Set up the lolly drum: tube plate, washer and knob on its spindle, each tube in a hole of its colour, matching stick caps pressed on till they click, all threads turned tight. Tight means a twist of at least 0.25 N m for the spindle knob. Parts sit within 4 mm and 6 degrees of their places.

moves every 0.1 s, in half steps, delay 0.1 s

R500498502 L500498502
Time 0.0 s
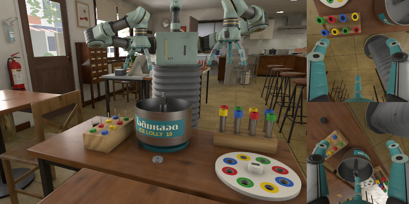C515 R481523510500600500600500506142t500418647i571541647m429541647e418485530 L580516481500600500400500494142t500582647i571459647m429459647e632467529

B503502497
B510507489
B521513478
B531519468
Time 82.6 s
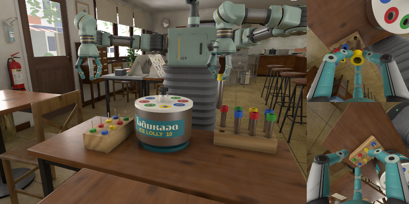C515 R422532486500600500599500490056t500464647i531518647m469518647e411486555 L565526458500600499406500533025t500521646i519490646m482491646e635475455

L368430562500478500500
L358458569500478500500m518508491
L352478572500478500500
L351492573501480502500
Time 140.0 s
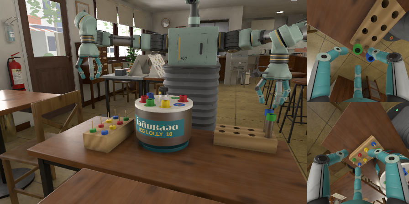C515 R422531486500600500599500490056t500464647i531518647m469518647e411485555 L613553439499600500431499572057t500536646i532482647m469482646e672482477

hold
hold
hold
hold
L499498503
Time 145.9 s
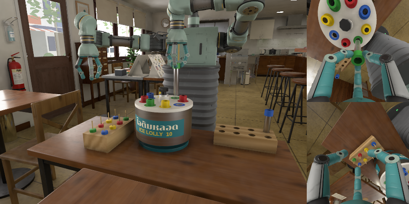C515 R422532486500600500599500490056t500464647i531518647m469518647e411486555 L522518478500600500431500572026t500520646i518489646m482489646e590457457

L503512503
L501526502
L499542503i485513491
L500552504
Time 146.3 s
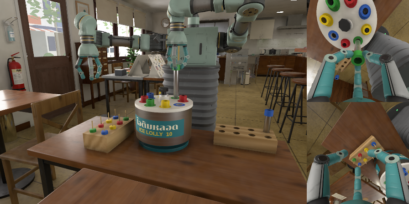C515 R422532486500600500599500490056t500464647i531518647m469518647e411486555 L522521478500600500431500572026t500520646i518489646m482489646e589458457

L502570504
L503588501
L504604500
L504608500
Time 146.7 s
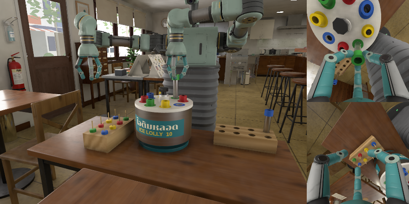C515 R422532486500600500599500490056t500464647i531518647m469518647e411486555 L522533478500600500431500572026t500520647i519490646m482489646e588465454

L505598502
L503580503
L503556503
L503536501
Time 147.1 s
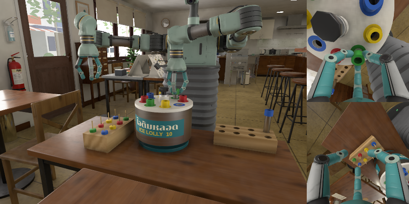C515 R422532486500600500599500490056t500464647i531518647m469518647e411486555 L522549478500600500431500572026t500520647i519490646m482489646e586476452

L503518503t500484492m515513491
hold
hold
L503500501
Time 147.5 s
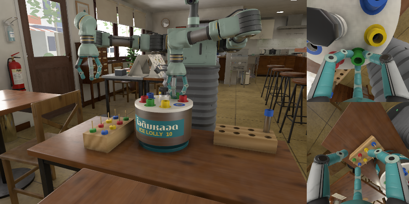C515 R422532486500600500599500490056t500464647i531518647m469518647e411486555 L522553478500600500431500572026t500520646i518490646m482489646e586479451

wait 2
L503498501t500492496i492506496m508507496
L503494501t500499500i500500501m501500500
L503492501t500501500i501499500m499499500
L503486501t500502500i502499500m498499500
L503470501t500503499i503498499m497499499
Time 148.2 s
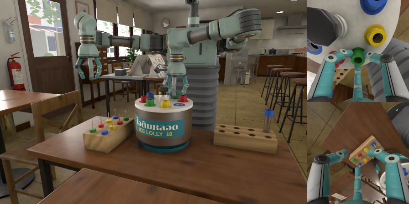C515 R422532486500600500599500490056t500464647i531518647m469518647e411486555 L522552478500600500431500572029t500522647i520489647m481488647e586479451

L509450500500502500500t500508500i507496500m493496500
L537442494500506500500t500513500i511494500m489494500
L572446485500510500500
L613460473500514500500i506496500
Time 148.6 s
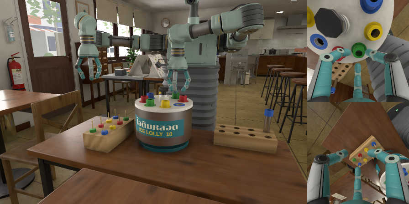C515 R422532486500600500599499490056t500464647i531518647m469518647e411486555 L525545477500600500432500573048t500533647i528485646m473484646e588474452

L640474465500516500500
L656486462500518500500
L662494461500518500500
L663496463499518498500
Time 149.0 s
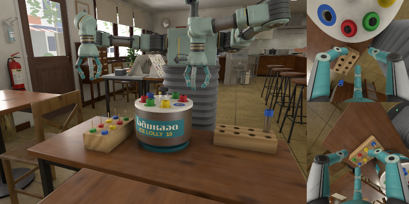C515 R422532486500600500599500490056t500464647i531518647m469518647e411486555 L547541471499600500439500579057t500537647i531482646m469482646e610470451

L663498463499518498500
L663498463499520498500
L664500460502520499500
L664504460502520499500
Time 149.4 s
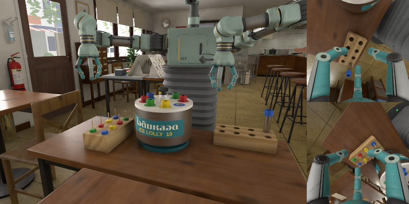C515 R422532486500600500599499490056t500464647i531518647m469518647e411486555 L574541464500600500448500585057t500537647i532482646m469482646e639470457

L664510460500518500500
L662518461499518498500
L657526463499518498500
L639542467499518498500
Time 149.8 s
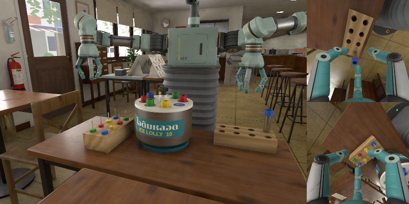C515 R422532486500600500599500490056t500464647i531518647m469518647e411486555 L600543458499600500457500590057t500537647i532482646m469482646e666474473

L614558474499516498500
L576562483499512498500
L540558491
L514538498
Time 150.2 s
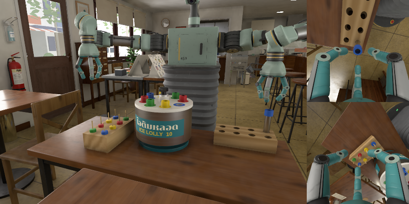C515 R422531486500600500599500490056t500464647i531518647m469518647e411486555 L618552453499600500465500594057t500537647i532482646m469482646e679481486

hold
L501504502
hold
hold
L503522501t500495500i496502500m504502500
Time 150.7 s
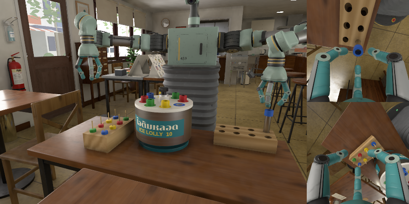C515 R422532486500600500599500490056t500464647i531518647m469518647e411486555 L619556453500600500466500594057t500537647i532482646m469482646e680483486

L503542501
L503556501t500495500m504502500
L501552502t500496500i496502500m503502500
L501536502t500496499i496502499m504503499
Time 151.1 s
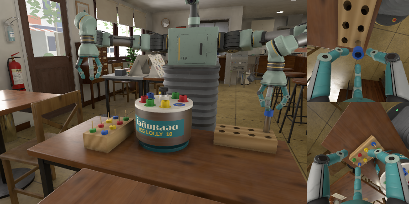C515 R422532486500600500599500490056t500464647i531518647m469518647e411486555 L619562453500600500466500594048t500532646i528484646m472484646e679485485

Lt500499500i498501500m502501500
Lt500496499i495503499m505503499
Lt500491497i489506496m511506496
Lt500501501i501500501m499499501
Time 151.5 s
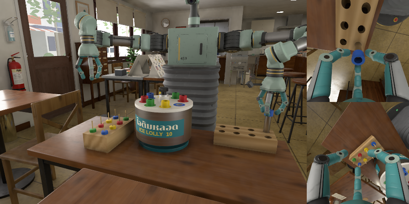C515 R422532486500600500599500490056t500464647i531518647m469518647e411486555 L619566453500600500466500594041t500529646i525485646m475486646e679487484

hold
Lt500502501i501500501m499499501
Lt500492498i491505497m510506497
Lt500497500i498501500m502502500
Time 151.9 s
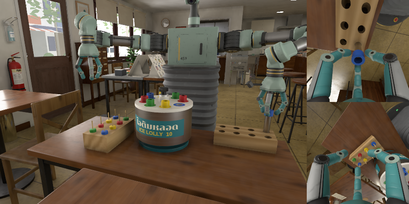C515 R422532486500600500599500490056t500464647i531518647m469518647e411486555 L619566453500600500466500594040t500528647i524486646m476486646e679487484

Lt500497501i498501501m502502501
Lt500499500i499501500m501501500
Lt500491497i490506496m511506496
Lt500486494i482510491m518510491
